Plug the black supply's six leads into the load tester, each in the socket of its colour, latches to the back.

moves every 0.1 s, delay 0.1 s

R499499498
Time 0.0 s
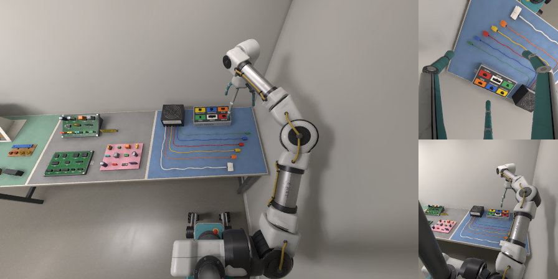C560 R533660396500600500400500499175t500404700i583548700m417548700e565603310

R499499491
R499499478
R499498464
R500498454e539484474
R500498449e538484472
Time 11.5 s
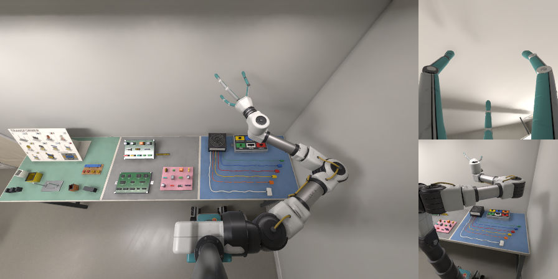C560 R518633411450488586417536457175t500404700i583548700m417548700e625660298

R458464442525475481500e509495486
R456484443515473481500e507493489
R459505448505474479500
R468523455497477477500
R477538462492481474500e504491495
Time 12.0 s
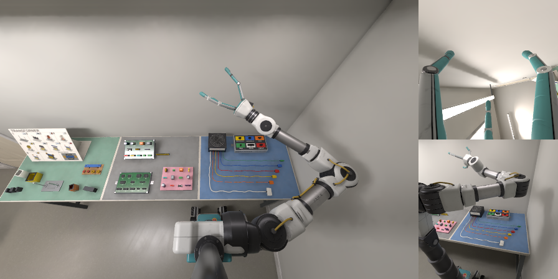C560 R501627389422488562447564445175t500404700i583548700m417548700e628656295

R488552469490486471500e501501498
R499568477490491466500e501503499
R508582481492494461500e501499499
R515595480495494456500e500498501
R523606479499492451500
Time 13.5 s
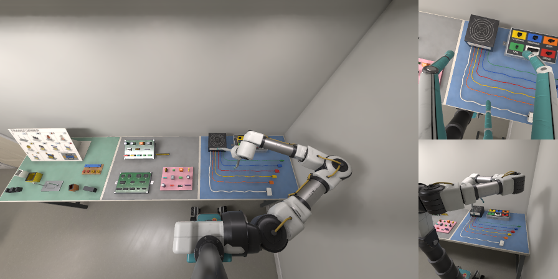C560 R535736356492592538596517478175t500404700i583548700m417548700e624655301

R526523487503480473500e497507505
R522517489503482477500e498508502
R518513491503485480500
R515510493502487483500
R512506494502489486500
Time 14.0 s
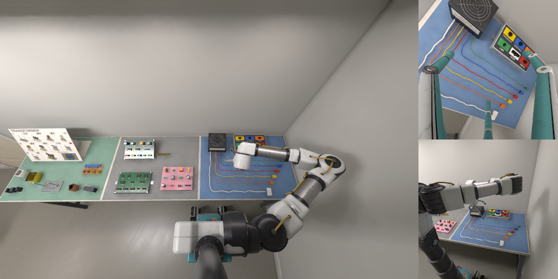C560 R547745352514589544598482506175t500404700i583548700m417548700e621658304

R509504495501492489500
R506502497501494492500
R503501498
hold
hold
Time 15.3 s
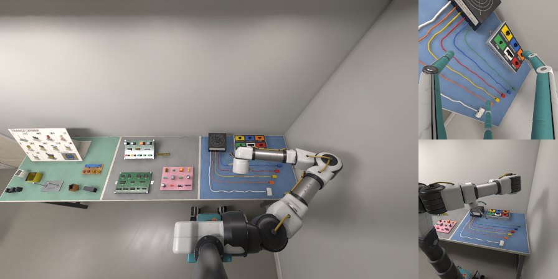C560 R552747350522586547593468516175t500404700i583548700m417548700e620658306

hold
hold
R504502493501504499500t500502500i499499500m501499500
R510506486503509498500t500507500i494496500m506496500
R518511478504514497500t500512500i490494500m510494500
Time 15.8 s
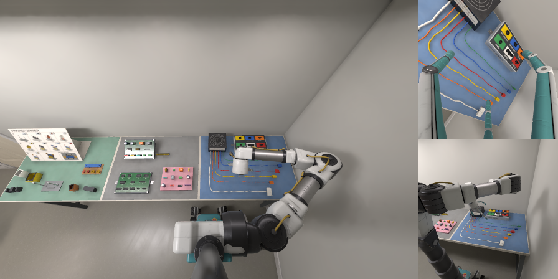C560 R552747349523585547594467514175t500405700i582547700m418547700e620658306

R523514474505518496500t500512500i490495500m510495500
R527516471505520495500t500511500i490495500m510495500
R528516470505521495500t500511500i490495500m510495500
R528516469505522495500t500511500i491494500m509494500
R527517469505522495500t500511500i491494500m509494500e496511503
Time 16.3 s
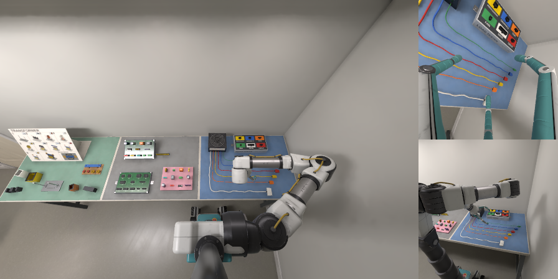C560 R566754337542580543591462483135t500427700i564537700m436537700e619667306

R527517469505522494500t500511500i490494500m509494500e492505509
R527517470505521494500t500511500i490495500m510495500e490499512
R527516470505521494500t500511500i490495500m510495500e491499511
R528516470505522495500t500511500i490494500m510494500e492500508
R528516470505522495500t500511500i490494500m510494500e497506502
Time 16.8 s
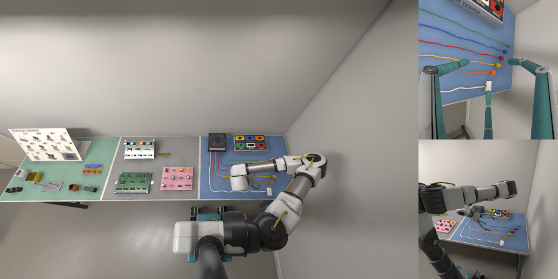C560 R579761323560573533577458453099t500445700i549528700m451528700e614669311

R528517470505522495500t500510500i490494500m510494500e502512495
R527518471505522495500t500506499i493496499m508496499e505518489
R526519473505522495500t500521496i474485495m526485495
R523521478505521495500t500502500i498499500m502499500
R519523484505520495500t500496501i505503501m495503501
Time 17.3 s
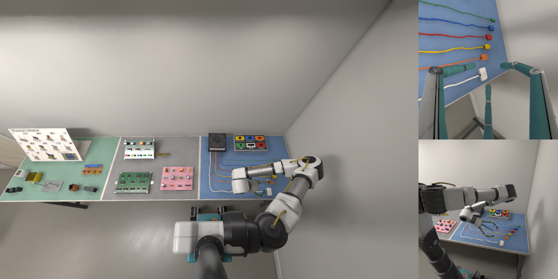C560 R591768312572567518557457430053t500465697i527516697m473516697e614674310

R515526490505519495500
R513527494505518496500
R510525497504516497500
R507521499503513497500e496509501
R503513499502508498500e496504503
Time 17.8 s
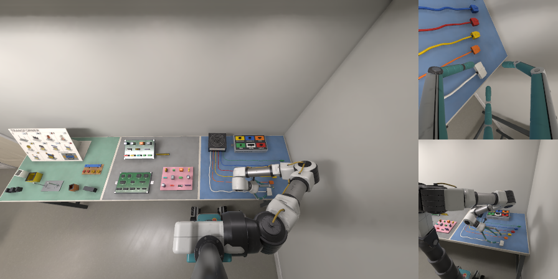C560 R598779307579561501533460415077t500455699i539522699m462522699e614683307

Re497500503
R499501499
hold
hold
hold
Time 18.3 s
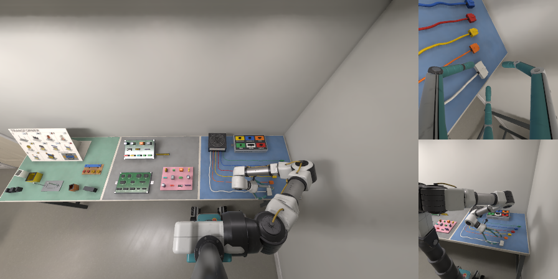C560 R599782307580560498528460413077t500455699i539522699m462522699e612684308

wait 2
R507504499500499497500
R514511499500499494500
R517516498499499492500
R516517498499499494500
R513515498500499496500
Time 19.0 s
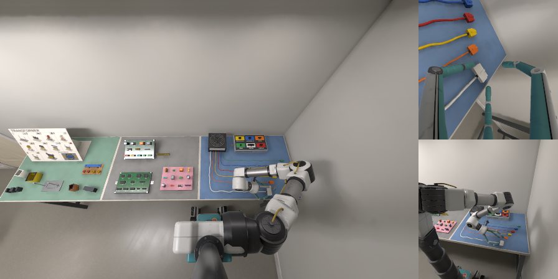C560 R603785307583555499526458413077t500455699i539522699m462522699e610686308

R509514499
R505512498
R502510499
hold
R500502499
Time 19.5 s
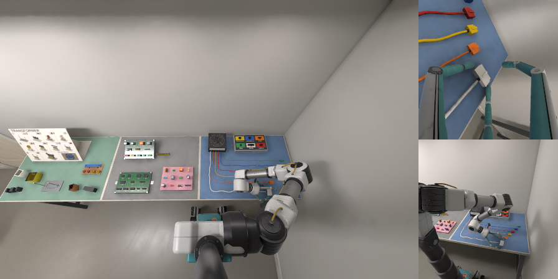C560 R607791307585553499526458413076t500456699i539522699m462522699e609690308

hold
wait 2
R499500498t500505500i495497500m505497500
Rt500511500i490494500m509494500
R498500498t500512500i490494500m510494500
Rt500512500i490494500m510494500
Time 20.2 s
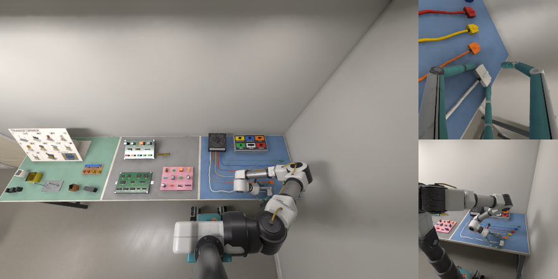C560 R607792307585553500526458413062t500463699i532519699m467520700e609690308

Rt500501500i499499500m502498500
Rt500507498i492495498m511490497
Rt500515495i483491494m521483493
Rt500522494i477487492m526481491
Ri484491494m524479492
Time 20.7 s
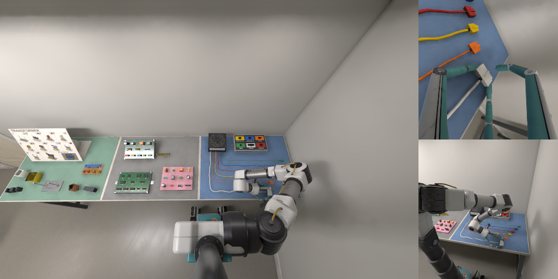C560 R607792307585553499526458413045t500467699i515509696m472522699e609691308

Rt500522495i491495497m522474492
Ri497498500m519471492
Rm517470492
R499496499
R499493499m517469492
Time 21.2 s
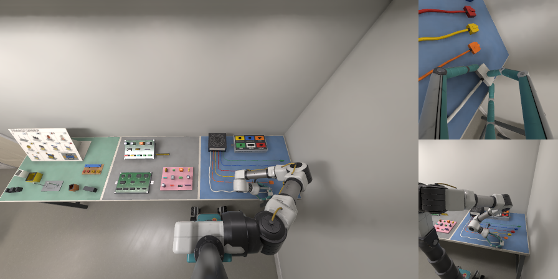C560 R607792307585553499526458413034t500468698i503502692m476524698e609690308

R499488499
R499484499m517468492
R499479499
R499478499
R499483499
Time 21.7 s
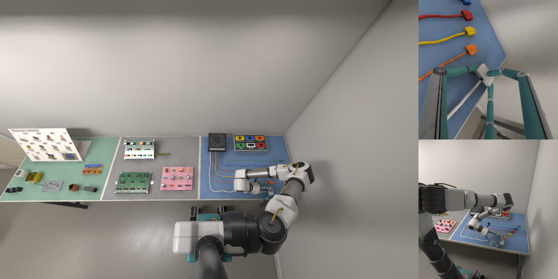C560 R607787307585553500526458413035t500467698i503502692m473523699e611688308

hold
Rm518468491
hold
hold
hold
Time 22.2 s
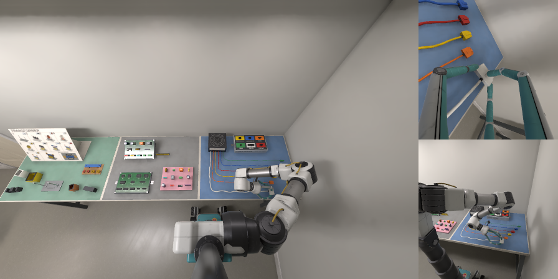C560 R607783307585553499526458413035t500467699i503502692m472521699e612685307

R497493508498497502500
R495486518495493505500
R493478530492489508500
R492474537490486510500
R491471542489484510500
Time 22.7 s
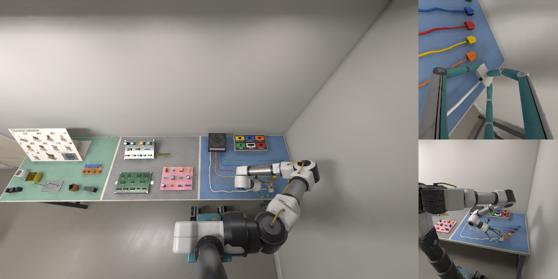C560 R605779314581558503536454419035t500467699i503502692m471521699e615678308

R490471544489483511500t501522495m519469491
R490472544489483511500
R491473544489483511500e514463491
R491477543489483511500e511469491
R491481543489484512500
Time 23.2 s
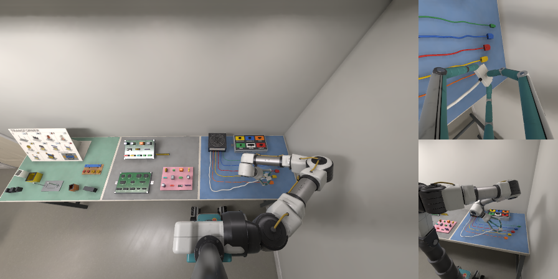C560 R601769332570571510559450437036t500467699i503502692m470520700e619665306

R491486542489484512500
R491490541489483512500
R492494540489483511500
R491497540489483511500
R491498540489483512500
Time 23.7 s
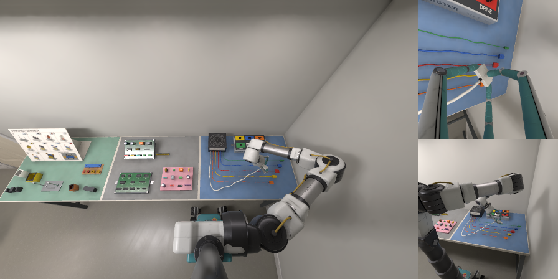C560 R596765352552584512582454465036t500467699i503502692m469520700e622656303

R491498539489483512500
R491498540489483512500
R491499540489483512500
R491499540489483512500
R491499540490483512500e488503514
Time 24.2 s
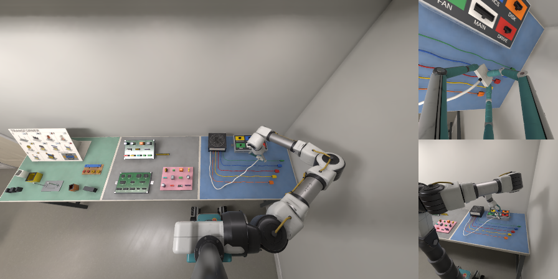C560 R591766369534594507594466494036t500467699i503502692m469520700e619656306

R490499540490483512500
R490499540490483511500
R490500539489483511500
R490500539489483511500
R490500538489483511500
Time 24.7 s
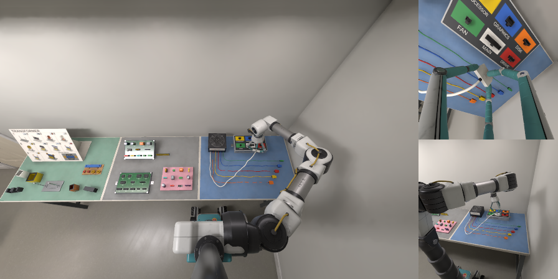C560 R587767384519598498596482519036t500467699i503502692m469520700e612659314

R490502535490484511500
R492505528491485510500
R495507521493487509500
R497510513494489507500
R499512508494491506500
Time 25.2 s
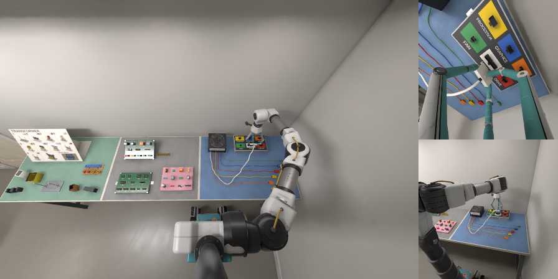C560 R583770398504599485590503543036t500467699i503502692m469520700e595669326

R499515504496493504500
R498515501
R499511499
hold
hold
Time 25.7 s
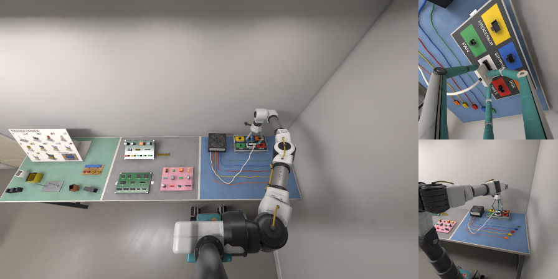C560 R583776400500598480586510550036t500467699i503502692m469520700e588675329

R499498498500500500500
Rt501522495m522470490
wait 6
R499497497
hold
hold
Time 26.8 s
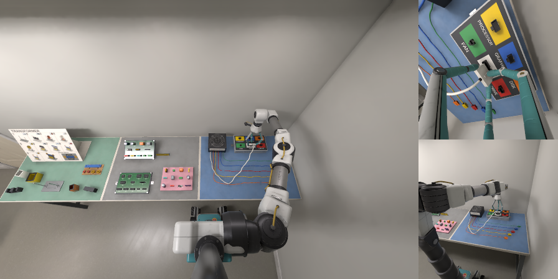C560 R583776400500598480586510550036t500467699i503502692m469520700e587675329

hold
R498500498
R497501499
R498503499
R500504499
R500504498
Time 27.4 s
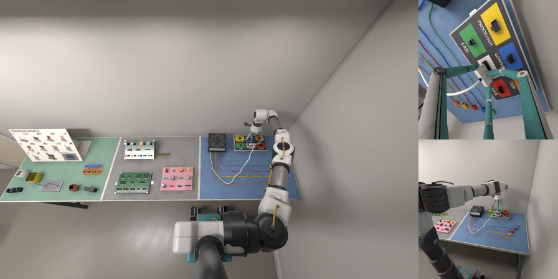C560 R583777400500598480586510549036t500467699i503502692m469520700e586676329

R498503499500498500500
R497502501500496500500
R497501502501494499500
R498501504503493500500
R498500504505494500500t501522495m525472490
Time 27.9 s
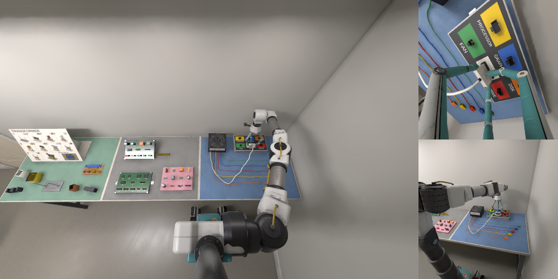C560 R583778401501598481584509554037t500467699i503502692m467518699e585677330

R499500503508496501500
R500499502511498501500m528475490
R500498501513501501500
R500498501513503501500
R500499501510503501500t501522496m530476490
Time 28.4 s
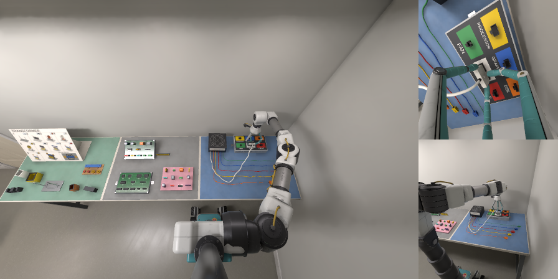C560 R583778404501600493582503557038t500466699i503502692m465517699e597673325

hold
R499500501
Rm530478490
hold
hold
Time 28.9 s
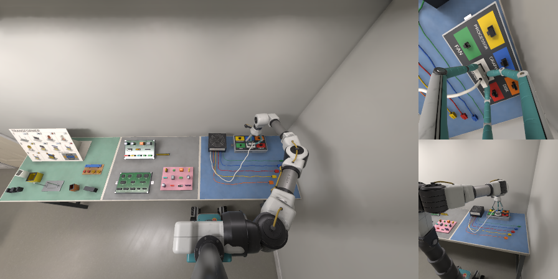C560 R583777404500600499583500556038t500466699i503502692m466517699e600672323

hold
hold
R500502501501502500500m530478490
R500504501501503500500
R501506502501504500500
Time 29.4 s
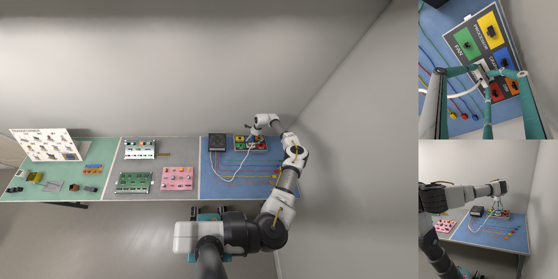C560 R583778404500600499584501555037t500466699i503502692m467518699e600672323

R501506501501504500500
R501506501
R500506500501502499500
R500505500
hold
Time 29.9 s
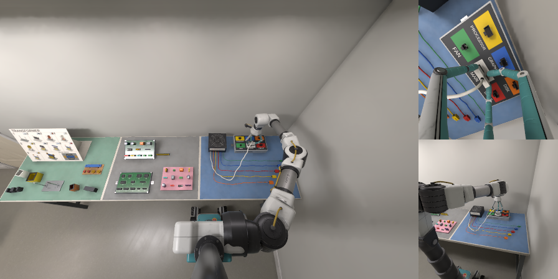C560 R583778405500600499586500551036t500466699i503502692m470520698e599673324

R501504499501500500500
hold
hold
R501507497
R502509495501501500500t500523495i499499500m526474491
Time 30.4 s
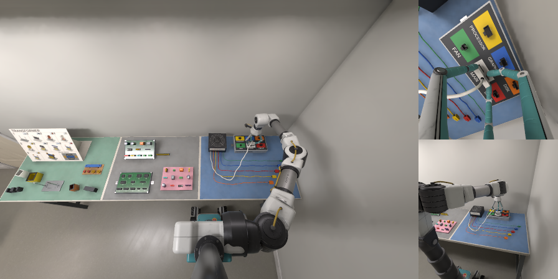C560 R583778405500600499586500550036t500466699i503502692m470520698e599673324

R502510495
hold
hold
Rt500525494m529480493
hold
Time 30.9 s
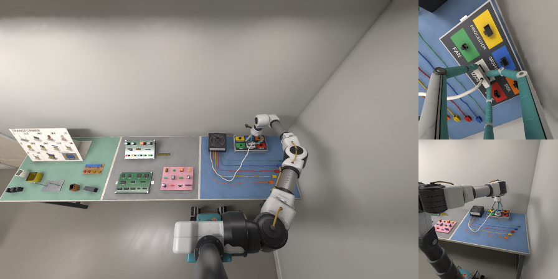C560 R584779404500600499587501549035t500466699i502501692m471520698e600673324

hold
hold
R504510498501500499500t500526493i497498498m531476490
R504512497501501499500t500528492i494497497m533475489
R504513497m533474488
R505512497
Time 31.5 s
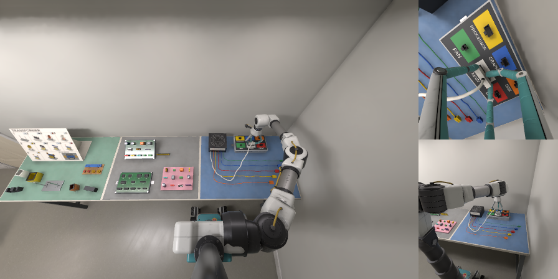C560 R584779404500600499588500548034t500469698i498499690m473524698e601673324

Rt500527493
hold
hold
R506513495500500500500t500531491i494497497m537470486
R506515493500502500500t500532490i493496496m538469485
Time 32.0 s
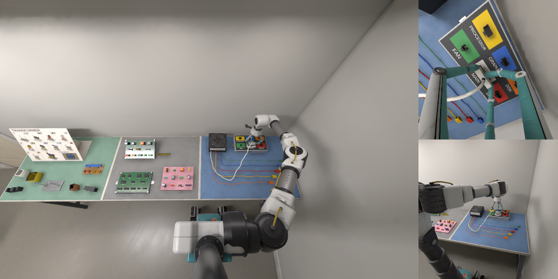C560 R584779405500600499588500547034t500469698i498498690m474524698e601674324

R507516493
hold
R506515494
hold
hold
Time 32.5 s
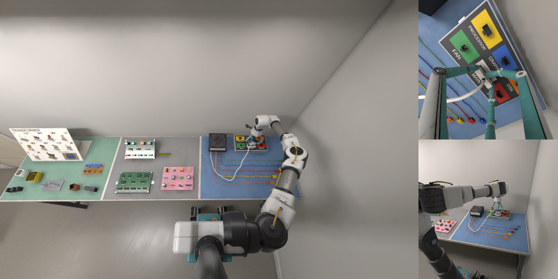C560 R585780404499600499590501544033t500469697i498498688m476525697e602674324

R507517493500500499500t500535489i489494495m539466483
R507519491500501499500t500537488i487493494m542465481
R507520491t500538488m542464481
R507516492i486492494
R507516492500499498500
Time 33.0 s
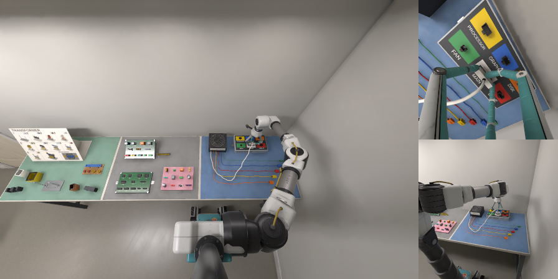C560 R585781404499600500591501542032t500470697i499499688m477526697e603674323

hold
hold
hold
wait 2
R505512494500497498500
R504509496500495498500
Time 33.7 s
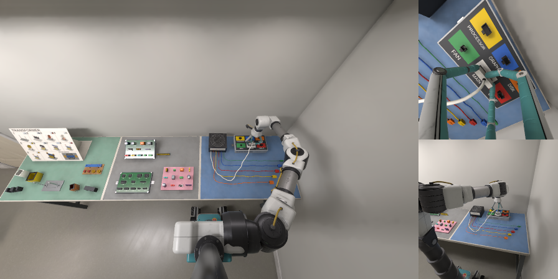C560 R585781404499600500591501542032t500470697i499499688m478526697e603674323

R503505498500494498500
R502501500500494498500
R501498501500494498500
R500495502500494498500
R500494502m545464479
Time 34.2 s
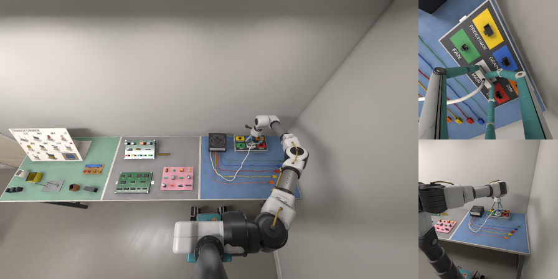C560 R583780403500600499588501548034t500470697i497498689m474525698e601674322

R500495501501497499500
Ri489493493m547465478
hold
R501495501
hold
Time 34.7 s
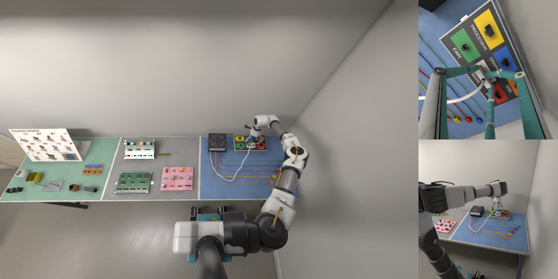C560 R582780403500600499587500549034t500470697i496498689m474525699e600673322

Rm548466477
hold
R501496502t500519495i494496496m526482492
R502498503t500499500i500499500m500500501
R503499504i501501500m499500500
R502500504t500499500i502502501m499501500
R501500503t500501500i503502501m498501500
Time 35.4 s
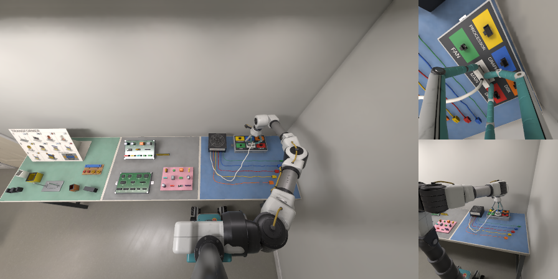C560 R583780404500600499587500550038t500465698i496498689m473525699e600673322

Rt500501500i503502501m497502500
R500493500t500493500i517510505m491502500
R500482500t500487501i529516508m488501500
R499470499t500497501i518510506m499495500
R498462498501502499500t500505501i513507503m505493500
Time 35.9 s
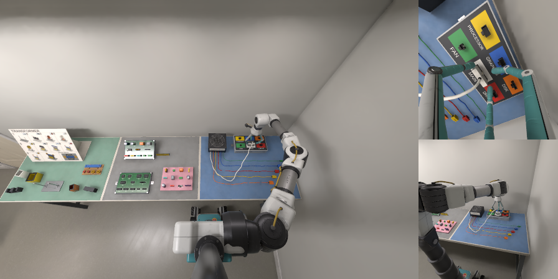C560 R583777404500600500586500550063t500455699i519511696m462526699e599673322

R498455498503506497500t500509500i506503501m507493500
R499447497505512495500t500506500i507504501m505495500
R500448492507516493500i500500501m502497500
R502456483507518492500t500504500i498499501m504497500
R505472471507519491500t500504500m504497500
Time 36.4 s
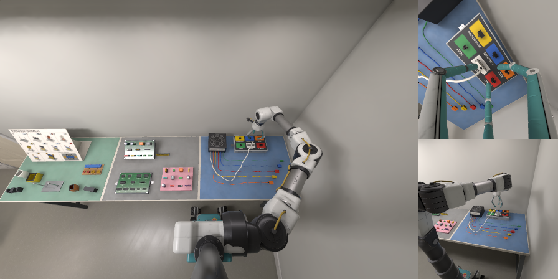C560 R584758404507600506592491538055t500464699i527516699m470518699e606661319

R507486462508519491500t500504500e526480476
R509496455508519491500t500504500m503498500e525485475
R510500452508519492500i496498500m504498500
R510501452508520492500t500514497i481489495m519489495
R509502452508520492500t500502500i498498500m503498500
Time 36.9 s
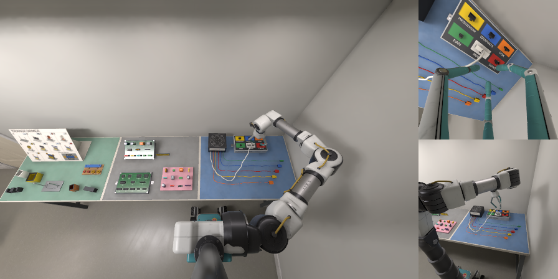C560 R589753386524596514597475506036t500473698i519511698m480512698e619652307

R509502453508520491500t500498501i505503501m496502501
R509502453507519491500
R509502453507519491500i505503501m495503501
R510502453507519491500
R509502452508520491500e507501488
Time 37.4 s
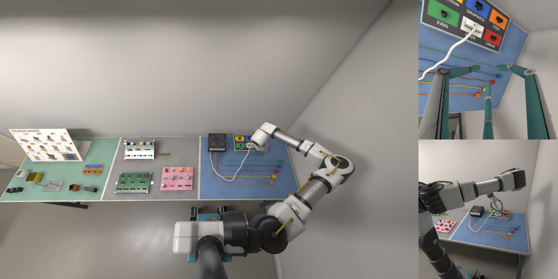C560 R595754366540590516590464475043t500472699i524514699m476514700e625652299

R509502453508520491500
R509502453508520491500
R509502454508519491500
R509504454508519491500
R508506455508519491500
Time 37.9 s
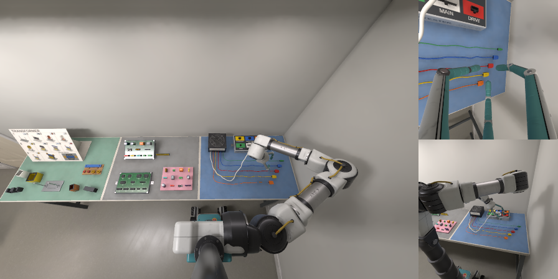C560 R600755348554583514576459449044t500472699i524514699m476514700e626653296

R507511458507519491500
R506518463507519491500
R505527470507518491500e490518515
R503536476507518492500
R502544480507517492500
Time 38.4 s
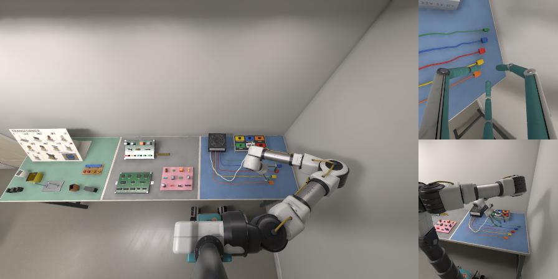C560 R604764331568573505550458425044t500472699i524514699m476514700e623661301

R501549483507517492500
R501547485507515493500
R500541488506513494500
R500528491505509496500
R499515494
